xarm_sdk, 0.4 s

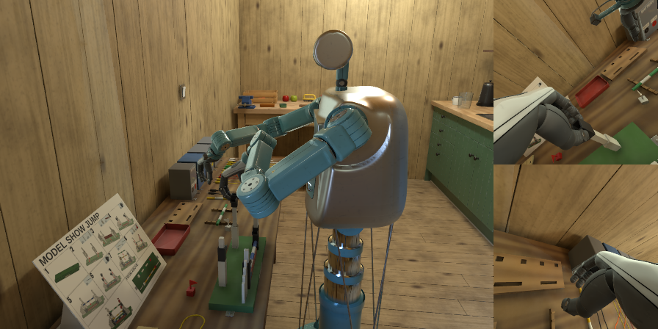R 581 -260 164, 0 0 -100, 74 -67 0, 33, tips 15 23 124, 21 71 125, 4 71 125. L 403 56 226, 0 1 -100, -100 -3 0, 17, tips 16 -29 124, 21 -60 126, 4 -61 126. Base. Camera 194 1266 725, 13 -95 -30, -99 -13 -1
right.set_servo_cartesian([581.4, -259.6, 163.6, 180.0, 0.1, 48.0])
right.set_gripper_position(291)
right.move_thumb(14.7, 22.9, 124.2)
right.move_index(20.9, 70.5, 125.2)
right.move_middle(3.6, 71.0, 125.5)
left.set_servo_cartesian([403.1, 56.1, 226.4, -179.8, 0.4, -88.4])
left.set_gripper_position(149)
left.move_thumb(15.6, -29.0, 124.4)
left.move_index(20.7, -60.3, 125.6)
left.move_middle(4.2, -61.3, 125.6)
base.move(0.0, 0.0, 0.0)

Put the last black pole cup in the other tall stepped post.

right.set_gripper_position(292)
right.move_thumb(14.8, 22.8, 124.2)
right.move_index(20.9, 70.6, 125.2)
right.move_middle(3.6, 70.2, 125.5)
left.set_servo_cartesian([403.2, 56.0, 220.2, -179.8, 0.4, -88.9])
left.set_gripper_position(17)
left.move_thumb(17.8, -47.8, 119.0)
left.move_index(20.9, -48.1, 121.6)
left.move_middle(4.1, -55.3, 123.4)
base.move(0.1, -0.2, 0.0)
